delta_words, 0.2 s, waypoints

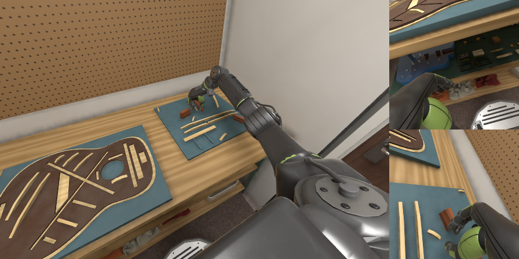R 8 481 637, 3 100 8, -97 1 25, 19, tips 15 30 124, 23 64 125, 6 64 125, -10 41 66, -22 39 59. L -254 661 -76, 37 92 11, 59 -14 -80, 96, tips 15 12 123, 21 -106 124, 4 -106 125, -13 -107 122, -28 -104 102. Base. Head -29 46. Camera 1433, 0 72 70, 100 0 0

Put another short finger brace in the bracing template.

R left 11 down 16 away 6 tipaway 1 ccw 2 close 1t500500500i501500500m500500500r500500500l501500501 L right 1t500500500 B500500500 E501500
